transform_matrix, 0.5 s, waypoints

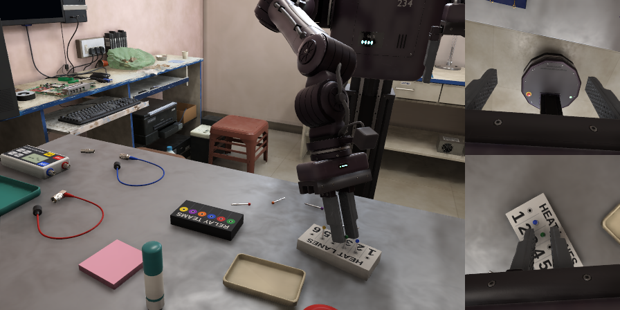R 730 -48 47, 32 31 -90, 71 -70 1, 18. L 513 117 266, 0 0 -100, 0 -100 0, 110. Camera 1259 -81 391, -88 -26 -40, -30 95 3
right matrix: 0.629 0.710 0.318 0.730 0.637 -0.705 0.313 -0.048 0.446 0.006 -0.895 0.047; gripper: 0.018
left matrix: 1.000 0.001 -0.003 0.513 0.001 -1.000 0.001 0.117 -0.003 -0.001 -1.000 0.266; gripper: 0.110

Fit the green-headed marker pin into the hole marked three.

right matrix: 0.629 0.709 0.318 0.733 0.637 -0.705 0.312 -0.051 0.445 0.006 -0.895 0.085
left matrix: 1.000 0.001 -0.002 0.513 0.001 -1.000 0.001 0.117 -0.002 -0.001 -1.000 0.266
